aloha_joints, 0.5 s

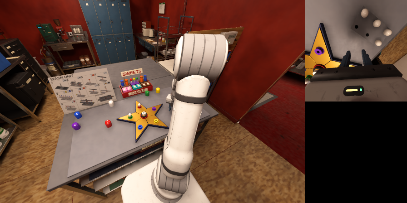R joints 37 13 124 1 43 15, 389 -244 973, 1 1 -100, -80 -60 -1, 34. Torso joints 492. Base. Camera -2 114 1529, 66 -32 -68, -44 -90 0
[0.643, 0.234, 2.161, 0.014, 0.743, 0.269, 0.31, 0.492, 0.000, 0.000, 0.000]

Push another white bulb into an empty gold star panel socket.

[0.840, 0.254, 2.186, 0.005, 0.700, 0.080, 0.31, 0.492, 0.000, 0.000, 0.000]
